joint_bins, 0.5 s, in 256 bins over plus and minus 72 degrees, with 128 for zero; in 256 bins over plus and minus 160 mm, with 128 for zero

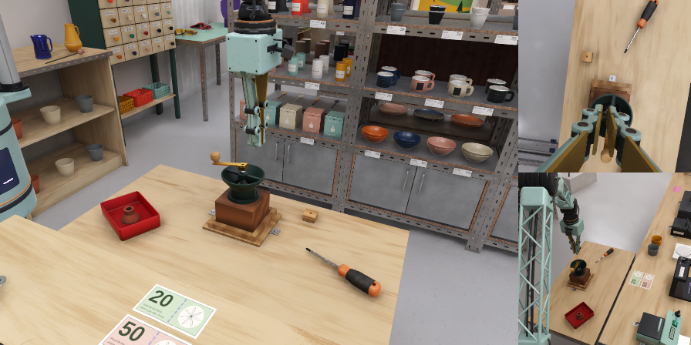R joints -20 41 97 0 41 18, 800 277 1059, 3 1 -100, 2 -100 -1, 9. Torso joints 226. Base. Camera 1168 -457 1417, -38 78 -49, 89 45 2

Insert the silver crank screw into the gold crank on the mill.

129 127 137 128 120 127 0 128 128 128 128
